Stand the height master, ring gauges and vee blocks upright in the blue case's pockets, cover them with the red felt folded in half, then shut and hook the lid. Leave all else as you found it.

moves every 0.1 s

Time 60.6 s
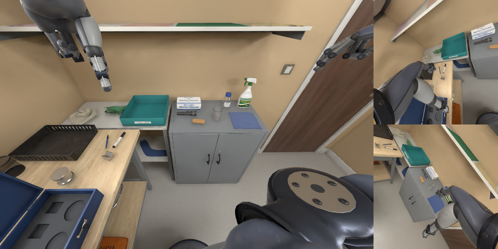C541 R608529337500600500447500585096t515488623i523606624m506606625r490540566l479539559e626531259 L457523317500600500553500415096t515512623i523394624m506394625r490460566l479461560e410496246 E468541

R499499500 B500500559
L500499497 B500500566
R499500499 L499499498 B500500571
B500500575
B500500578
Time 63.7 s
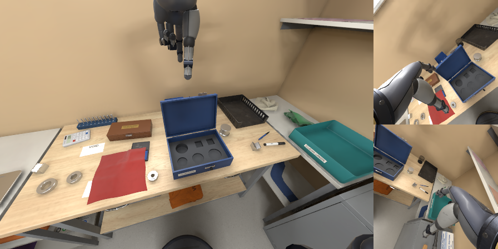C543 R647528270500600500497500600096t515488623i523606624m506606625r490540566l479539559e624531193 L506523328500600500503500400096t515512623i523394624m506394625r490460566l479461560e430495290 E498543

E575504
hold
hold
hold
hold
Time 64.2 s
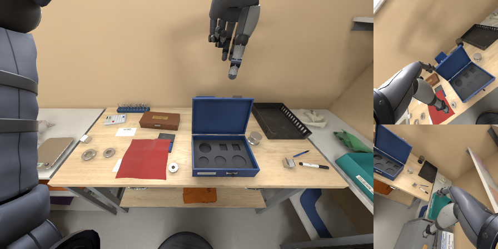C543 R652528241500600500517500599096t515488623i523606624m506606625r490540566l479539559e614531170 L525522326500600500484500401096t515512623i523394624m506394625r490460566l479461560e443495303 E510543

hold
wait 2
R484511513500496500500t500508501i500489501m500492500 L481512503500501500500t500499500i500504501m500501500
R469523527500491500500t500512501i500486501m500488500 L462525506500502500500t500489503i500508503m500506501r500500498l500499499
R460526533500490500500t500509501i501494500m500488500 L452530509500503500500t500497501i500503501m500503500r500500499l500499500
R459526534500490500500t500505500i501496500m500495500 L451529510500503500500t500491502i500505501m500505500l500500499e450521503
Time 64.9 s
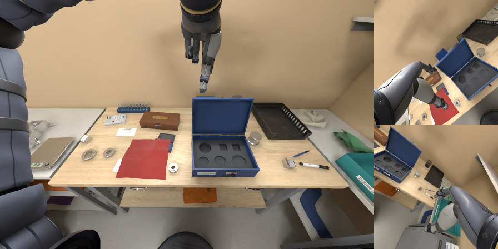C543 R641536250500600500507500600081t515498624i523593625m506595625r490540566l479539559e615535170 L512531328500600500481500402092t515506625i523400626m506398626r490460565l479461559e428501306 E510543

R461527532500490500500i500499500m501500500 L453529509500502500500t500482502i500509501m500509500r500499498l500500498
R464527530501489500500t500509501i499495501m500497500r500500499l500500499 L456529506499502500500t500502499i501498499m500500499r500500501l500500501
R466527530501489501500t500502500i500499500m500498500r500499500l500499500 L458528505499503500500m500497500l500500501
R465527531500490501500t500507500i500497500m500496500r500500499l500500499 L457528507500503501500
R463527532500490500500t500498500i500502500m500499500r500500501l500500501 L455529509500503501500i500498500e456530485
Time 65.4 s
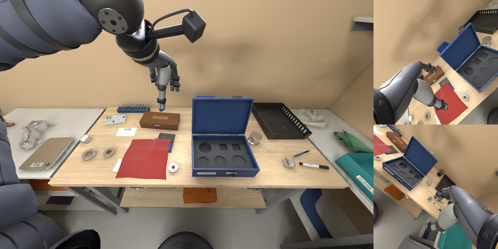C543 R619552269500600500485500599069t515506625i524590626m506591625r490540565l479539559e620539175 L485548332500600500475500403093t515507624i524399625m506399626r490460566l478461559e402516304 E510543

R462527533500490500500i500501500e514499518 L454530509500502500500e456531480
R462527532501490500500m500501500 L454529508500502500500e458533477
R463527531501490500500 L455528507500503500500e461533473
R464527531500490500500 L456528507500503500500
R464527531500490500500 L456529507500502500500
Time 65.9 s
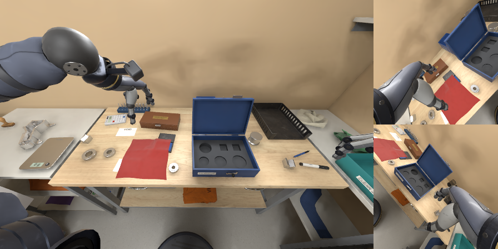C543 R599567286501600499466501594074t515502625i524591626m506591625r490540567l479539560e630540190 L461565336500600500471500404093t515507624i524399626m506399626r490460566l478461559e380534290 E510543

R463527531501491501500 L456530508500502500500
R461527529501492501500 L456529508500503501500
R459526527501493500500 L455528507500503501500
R458526525501495500500 L455529507500502500500
R457526523500497500500 L456529507500502500500
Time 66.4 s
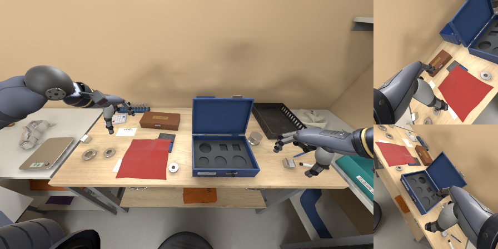C543 R576582301500600500454500589074t515502625i524591626m506591625r490540567l479539560e640553220 L436581340500600500466500406093t515507624i524399626m506399626r490460566l478461559e368550269 E510543

R456526520 L456529508500503500500
R455525518e490534562 L455529508500503500500
R453525517501502500500e484530560 L455529508500502500500
R452524516501503500500 L455528507500502500500
R452524515501503500500 L455529507500503500500
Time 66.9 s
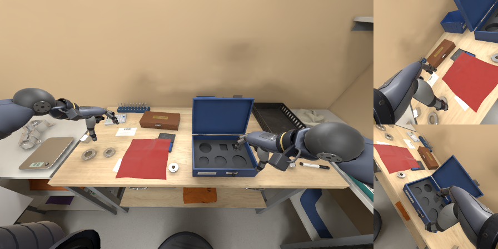C543 R551596311500600500456500590074t515502625i524591626m506591625r490540567l479539560e633572254 L412596344500600499461500408093t515507624i524399626m506399626r490460566l478461559e365556253 E510543

R453525515 L455529508e500507485
R453525515500502500500 L455529508501502500500
R453525515500503500500 L456528507501503500500
R453525515501503500500 L455530506500503501500
R453524515501503500500 L455529507500503501500
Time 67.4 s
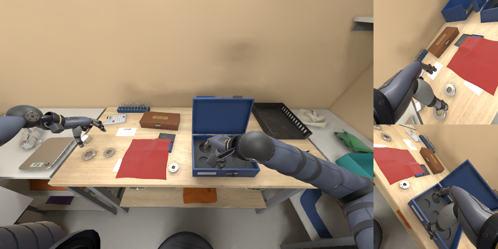C543 R525610319500600500461500592074t515502625i524591626m506591625r490540567l479539560e612587279 L387613348500600500457500410093t515507624i524399626m506399626r490460566l478461559e364558249 E510543

R453525515500503500500 L456528508
R453525515500502500500 L456528508500502500500
R453525515501502500500 L457529508501503500500
R454525515501503500500e457511516 L459531507501503500500
R454525515500503500500 L463533506500503501500
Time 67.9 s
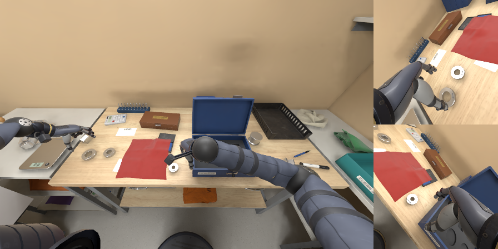C543 R499623327501600500466501594074t515502625i524591626m506591625r490540567l479539560e587596291 L364629352501600500452500412093t515507624i524399626m506399626r490460566l478461559e365556258 E510543

R456526515500502500500 L473535504500503501500
R460529513 L484537503
R472535510 L493528501501501501500
R484538505 L499516500
R494529502501499501500e497509494 L501506499
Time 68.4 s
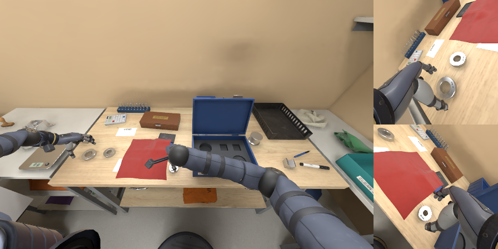C543 R483641332501600499467501594074t515502625i524591626m506591625r490540567l479539560e570602292 L358644353500600500450500414093t515507624i524399626m506399626r490460566l478461559e368557270 E510543

R500517500
R502507500
hold
hold
hold
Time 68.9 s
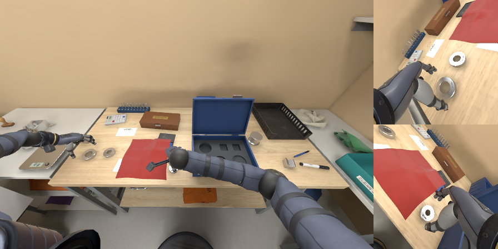C543 R483644333500600500466500594074t515502625i524591626m506591625r490540567l479539560e570604291 L358644353500600500450500413093t515507624i524399626m506399626r490460566l478461559e368557270 E510543

R501500500
hold
L501499500
L501499500
hold
hold
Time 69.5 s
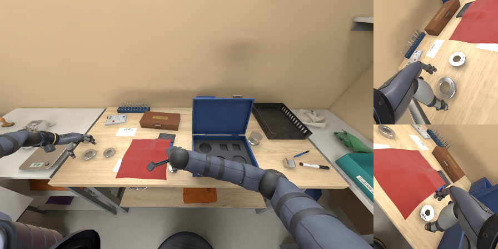C543 R483644333500600500466500594074t515502625i524591626m506591625r490540567l479539560e570604291 L358644353500600500450500413093t515507624i524399626m506399626r490460566l478461559e368557270 E510543

R502507499t500502500i500497500m500495500
R503515499
R502521500t500502500i500496500m500495500
R501522500t500502500i500496500m500495500
R500517499t500503500i500496500m500495500
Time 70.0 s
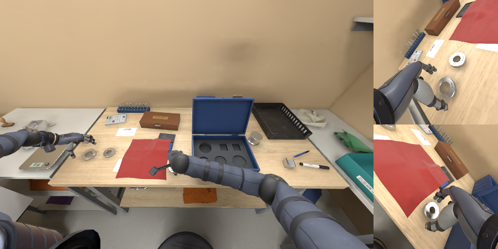C543 R484653332500600500466500594065t515505625i523585626m506584625r490540567l479539560e570607288 L358644353500600500450500413093t515507624i524399626m506399626r490460566l478461559e368557270 E510543

R500510500i500496500m500495500
R500505500t500502500i500496500m500495500
Rt500503500i500496500m500495500
Ri500496500m500495500
Rt500503500i500495500m500495500
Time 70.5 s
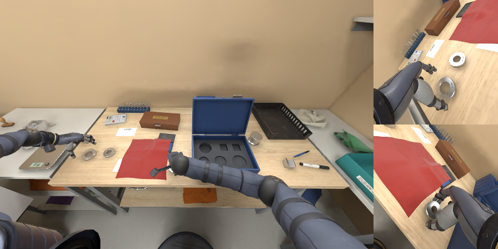C543 R484655333500600500466500594054t515509625i523579626m506577626r490540567l479539560e570608287 L358644353500600500450500413093t515507624i524399626m506399626r490460566l478461559e368557270 E510543

Rt500503500i500495500m500500499
Rt500504500i500494500m500501500
Ri500494500
Rt500504499i500499499
Rt500504499i500497499m500498499r500500499
Rt501513498i499493498m500493498r500500497l500500498
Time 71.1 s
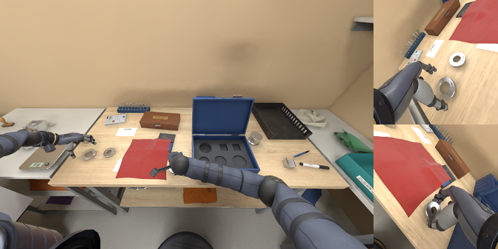C543 R484655332500600500466500594048t515513624i524575625m506577625r490540566l479539560e570608287 L358644353500600500450500413093t515507624i524399626m506399626r490460566l478461559e368557270 E510543

Rt501521497i499488498m500490497l501500497
Rt502523497i499487498m500491498r500500497
Rt502524496i499486498m500490498r500500497l501501497
Rr500500497
Ri498486497r500500497l500500498
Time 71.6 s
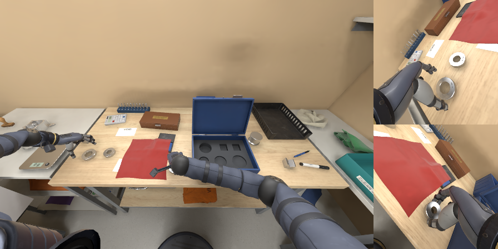C543 R484655333500600500466500594044t515515624i524573626m507574625r490540561l479540555e570608287 L358644353500600500450500413093t515507624i524399626m506399626r490460566l478461559e368557270 E510543

Rm499490497r500500497l500500498
hold
R501498500r500501497l500501498
R501492500
R500482500e502492507
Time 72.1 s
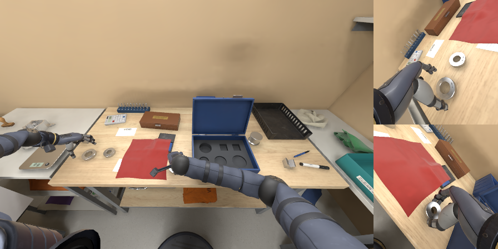C543 R484655332500600500466500594044t515514624i524573626m506574625r490540558l479540553e571608288 L358644353500600500450500413093t515507624i524399626m506399626r490460566l478461559e368557270 E510543

R500469500500497500500r499501499l500501499e504486511
R501457500500494500500e506481513
R505453500500492500500e510479513
R511456501500491500500r500502499l500500499e515479511
R525466504499490500500e528481505
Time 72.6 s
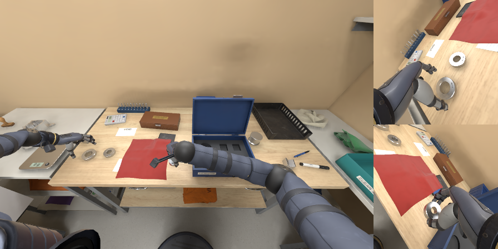C543 R486633333500600500456500590044t515514624i524573626m506574625r490542556l478542551e576598294 L358644353500600500450500413093t515507624i524399626m506399626r490460566l478461559e368557270 E510543

R538476506499490500500e540483497
R547488507500491500500e546487489
R550495508500492501500e547489483
R549501508499492501500
R546504507500492500500
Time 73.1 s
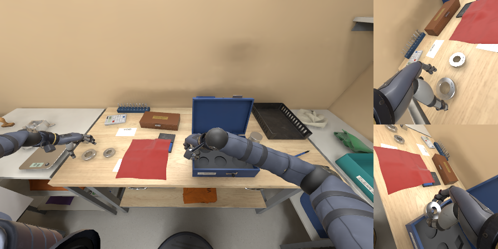C543 R510627337499600500441500581044t515514624i524573626m506574625r490543556l478542551e598591288 L358644353500600500450500413093t515507624i524399626m506399626r490460566l478461559e368557270 E510543

R538512505500492500500
R529519504500492500500
R517525503500493500500
R506527501500495500500
R501521500500497500500
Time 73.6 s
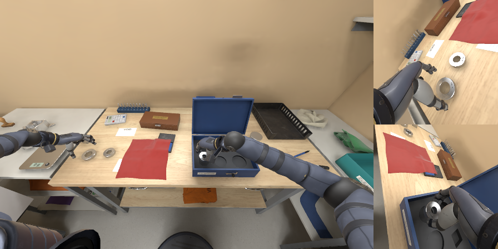C543 R523638339499600500431500572044t515514624i524573626m506574625r490543556l478542551e608592279 L358644353500600500450500413093t515507624i524399626m506399626r490460566l478461559e368557270 E510543

R500511500500498500500
R500504499
hold
R500499500
hold
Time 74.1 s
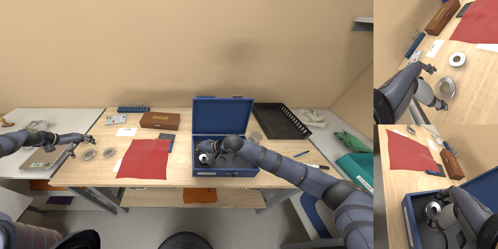C543 R523642339499600500430500571044t515514624i524573626m506574625r490543556l478542551e608593279 L358644353500600500450500413093t515507624i524399626m506399626r490460566l478461559e368557270 E510543

R500499500501500499500
R500502498505500495500
R501505497508500491500
R501506497506500493500
R500504499
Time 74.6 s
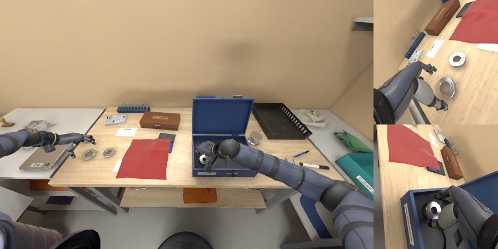C543 R524644339509599508430500571044t515514624i524573626m506574625r490543556l478542551e607595278 L358644353500600500450500413093t515507624i524399626m506399626r490460566l478461559e368557270 E510543

R498502498
R497501497
R499502499496500504500
R501503501493500507500
R502504501494500506500
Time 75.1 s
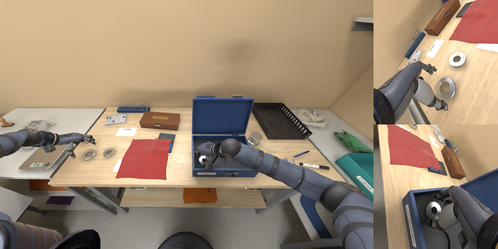C543 R523645338503600502430500571044t515515624i524573626m506574625r490543556l478542551e607595278 L358644353500600500450500413093t515507624i524399626m506399626r490460566l478461559e368557270 E510543

R503503501497500504500
R502502501498500502500
hold
hold
hold
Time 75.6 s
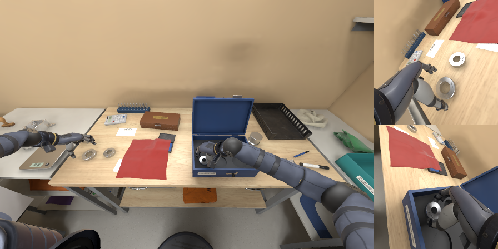C543 R523646339499600500429500571044t515514624i524573625m506574625r490543556l478542551e608595278 L358644353500600500450500413093t515507624i524399626m506399626r490460566l478461559e368557270 E510543

R501502500t501512499i499493499m500495499 L500508499t500493501i500504500m500504500e502506503
Rt499500500i499500500m500499500 L499516499e503509505
R501501500t500499500i500502500m500501500 L499522499499500500500t500495500i500503500m500504500e504511509
R501500500t500498500i500503500m500503500e501496502 L500522500t500497500i500503500m500504500
R501496500t500497500i500504500m500504500 L501517500t500497500i500503500m500505500
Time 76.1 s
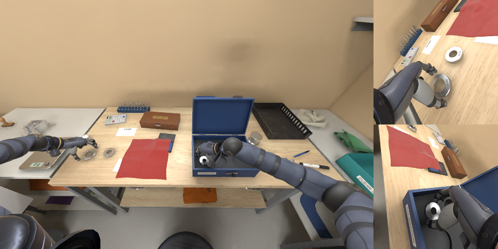C543 R524645339500600499429500571049t515511625i524575625m506576625r490543556l478542551e608594278 L358653353500600499450499414080t515500625i524405626m506405626r490460566l478461559e370561274 E510543

R501492500t500493500i500511500m500509500r500499502l500499501 L500510500t500496500i500503500m500505500
R500487500t500495500i500510500m500508500r500497503l501497503 L500505500i500503500m500505500
R500484500t500499500i500506500r500499505l501498505 L500501499t500497500i500503500m500505500
R500483500r500499504 Lt500497500i500503500m500505500
R500483500 Lt500497500i500503500m501500500
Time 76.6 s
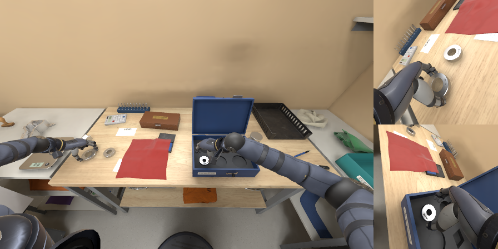C543 R524638339500600500430500571062t515508625i524585626m506585625r490541561l478539556e609591279 L358655353500600499450499414069t515495625i524410626m506411626r490460566l478461559e370562275 E510543

R500482500r500500502l500500502 Lt500497500i500503500m500499500
R500482499r500500502 Lt500497500i500503500
R500488499r500500502l500500502 Lt500501500i500498500
Rr500500502 Lt500493500i500502500m500505499r500500499l501500499
R500500500r500500502l501500502 Lt501483499i499507500m500509499r500500497l501500497
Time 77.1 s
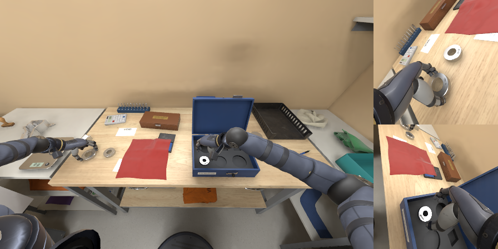C543 R524632339500600500430500571062t515508625i524585626m506585625r490541564l478539558e610589280 L358655353500600499450499414066t515492625i524411626m506411625r490460566l479461559e370562275 E510543

Rr500500502 Lt501477498i499511500m500512499
R504500500 L500498500r500500497l501500497
R524500499501497500500 L500492500t501477497i499512499m500513498r500500497
R545500498502495499500 L500482500r500500497l500500498e496496488
R556500498502494499500 L501466499501501500500r500500497l500500498
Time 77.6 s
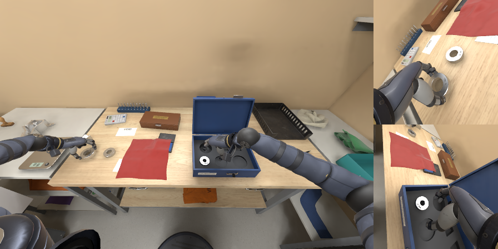C543 R537632338501600501426500567062t515508625i524585626m506585625r490541566l479539559e617586274 L358650352500600499450499414064t515491625i523412625m506412625r490460561l479461555e370561272 E510543

R558499497502494499500 L503452498r500500497l500500498
R558500498502494499500 L508448499500502500500
R556500498502493499500 L515453499i500511500r500499498l500499498
R555500499502493498500 L530466499500502499500
R556500499502494498500e516486475 L544479497500502499500
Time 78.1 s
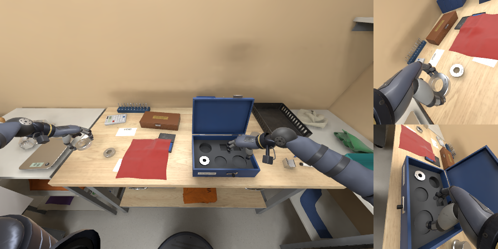C543 R567632338503600506418499558062t515508625i524585626m506585625r490541566l479539559e630579259 L367628352500600500447500415064t515491625i524412625m506412625r490460557l479460552e366555261 E510543

R557501499502494499500e513487478 L552489496500502500500r499499499l500499499
R557500499503494499500 L555495495500502500500
R556500498502494498500 L556498495
R555500498502493498500 L555499496500502499500r500498499l500499500
R555500499502493499500 L555499496
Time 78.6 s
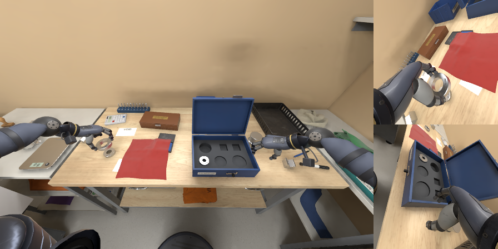C543 R598632338504599511412499548062t515508625i524585626m506585625r490541566l479539559e635574248 L397627350500600500444500417064t515491625i524412625m506412625r490458556l478458551e365554258 E510543

R556500499502494499500 L555499496500502499500
R556501498502494498500 L555498496
R556501498502493498500 L555498495500501500500
R555501499502493498500e498498506 L555498495500502500500
R552503499502494498500e497499512 L554498496
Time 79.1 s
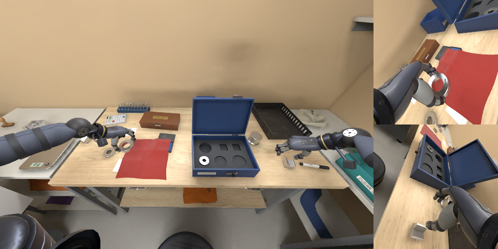C543 R625632337505599515407499538062t515508625i524585626m506585625r490541566l479539559e635574248 L424627348500600500441500419064t515491625i524412625m506412625r490457556l478458551e367556265 E510543

R544513499502494498500e494505515 L554499496500501499500
R533522499502494498500e492509517 L555499496500502499500e511505532
R518521499502495498500 L555499495
R506514500 L555497496500501500500
R500507499 L554499494500502500500
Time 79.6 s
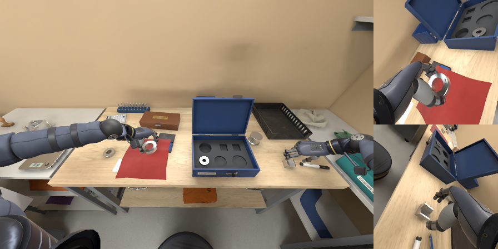C543 R640641337505598519404500529062t515508625i524585626m506585625r490541566l479539559e632577254 L457626346500600500439500421064t515491625i524412625m507412625r490457556l478458551e374560283 E510543

L554499495
L554498495500502500500
L555498495e533509539
L555499496500501500500e537509538
L555498496501502499500e540509535
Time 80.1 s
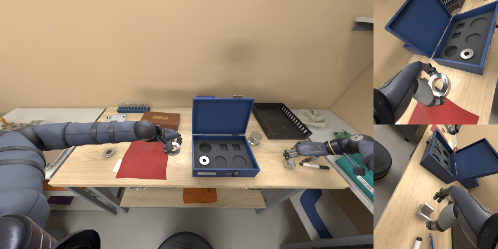C543 R640641337506598518404500529062t515508625i524585626m506585625r490541566l479539559e632577254 L484627344500600499437499422064t515491625i524412625m507412625r490457556l478458551e391566304 E510543

R500500500 L554498495e543509532
L554498495500502500500
L554498495500502500500
L554498496
L554498496501502500500e551504519
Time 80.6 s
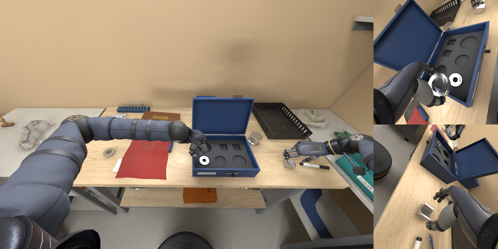C543 R640641337506598518404500530062t515508625i524585626m506585625r490541566l479539559e632577254 L516626341500600500434500425064t515491625i524412625m507412625r490457556l478458551e416571320 E510543

L554499495e552504515
L554498495500502500500e553504511
L554498495500502499500e553504507
L554498495e553501504
L554499495501501499500e553501500
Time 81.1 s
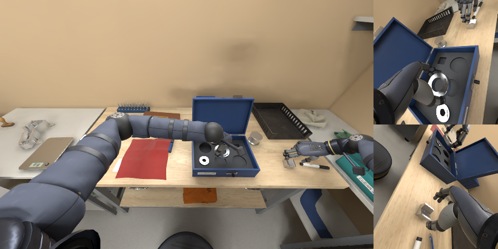C543 R640641337506598518404500529062t515508625i524585626m506585625r490541566l479539559e632577254 L546626339500600500432500427064t515491625i524412625m507412625r490457556l478458551e445572325 E510543

L553499495501502500500e552501496
L550501495500502500500e548501493
L543509496500502499500e542506490
L533518498e533510489
L518526499501501499500
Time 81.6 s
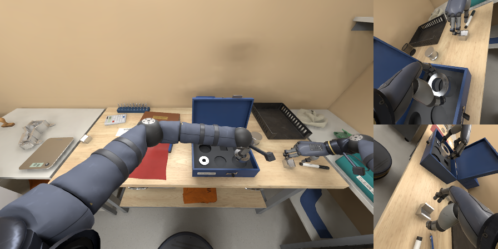C543 R640641337506598518404500530062t515508625i524585626m506585625r490541566l479539559e631577254 L568631337500600499430499429064t515491625i524412625m507412625r490457556l478458551e470575321 E510543

L506528500501501499500e507521491
L499521501e500521493
L498512500e499515495
hold
hold
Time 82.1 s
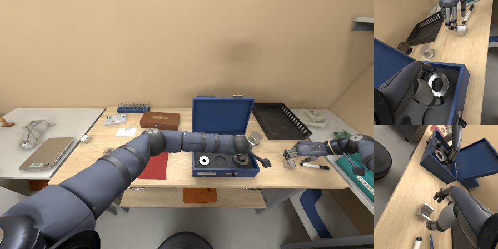C543 R640641337506598518404500529062t515508625i524585626m506585625r490541566l479539559e632577254 L570641338500600500429500429064t515491625i524412625m507412625r490457556l478458551e472583318 E510543

L499499499
hold
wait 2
R499499499
L499499500
Lt502477497m499513498
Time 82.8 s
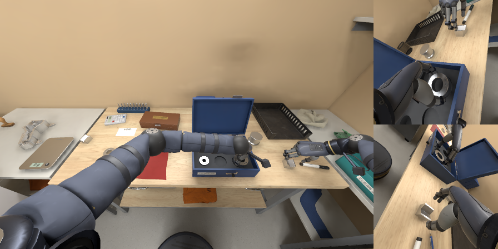C543 R639641337506598518404500529062t515508625i524585626m506585625r490541566l479539559e632577254 L570641338500600500429501429064t515491625i524412625m507412625r490457556l478458551e471583318 E510543

R499499500
hold
L499498499
L499500500502501502500
L500503501505500505500
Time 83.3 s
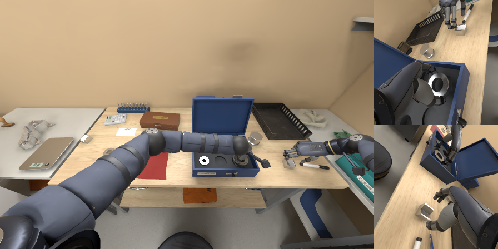C543 R639641337506598518404500530062t515508625i524585626m506585625r490541566l479539559e632577254 L570641337500600501429500430064t516491625i524412625m506412625r490457556l478458551e472583318 E510543

L501505501505500506500
L501504501503500503500e506505496
L501503499e502509496
L501501497e501509496
L501500498499500498500e499507497
